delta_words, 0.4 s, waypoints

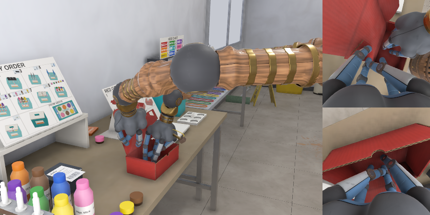R -28 588 1193, -26 96 1, -96 -26 -4, 0, tips 0 28 160, 25 5 188, -1 36 190, -30 4 189. L -111 465 1144, 3 79 61, 81 -38 44, 0, tips 0 -28 160, 29 -4 189, -1 -36 190, -33 -3 189. Base. Camera 1377, 0 29 96, 100 0 0

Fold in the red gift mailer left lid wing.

R right 1 down 12 tipnear 1 ccw 1 tipright 1t500501499i516500500m500495499r490493502 L left 7 down 3 away 3 tipaway 0t500499498i512496502m500503499r500500500 B500500499
